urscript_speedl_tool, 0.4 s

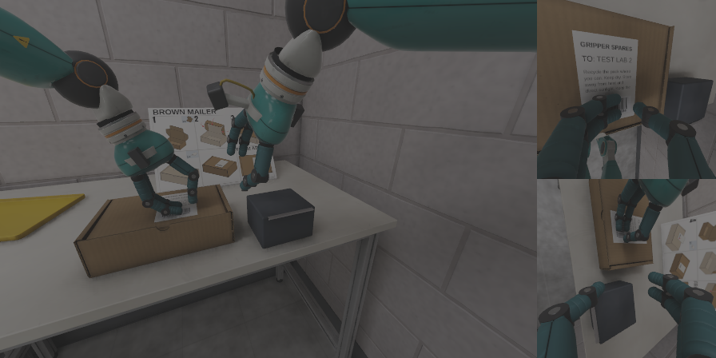R -46 98 334, -42 79 45, -26 -58 77, 59, tips 0 -39 146, 12 37 147, -12 38 147. L -171 181 357, 36 91 20, 86 -41 30, 15, tips 0 18 145, 12 -15 146, -12 -14 146. Base. Camera 274, 0 35 94, 100 0 0

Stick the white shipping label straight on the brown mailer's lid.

speedl(in_tool([0.000, 0.000, 0.000, 0.00, 0.00, 0.00]), a=5) # right
rq_move(134) # right
set_thumb([0.000, 0.000, 0.000]) # right
set_index([0.000, 0.000, 0.000]) # right
set_middle([0.000, 0.000, 0.000]) # right
speedl(in_tool([0.000, -0.043, -0.020, 0.00, 0.00, 0.00]), a=5) # left
rq_move(208) # left
set_thumb([0.000, 0.000, 0.000]) # left
set_index([0.000, 0.000, 0.000]) # left
set_middle([0.000, -0.006, 0.002]) # left
set_base([0.000, 0.000, 0.000])
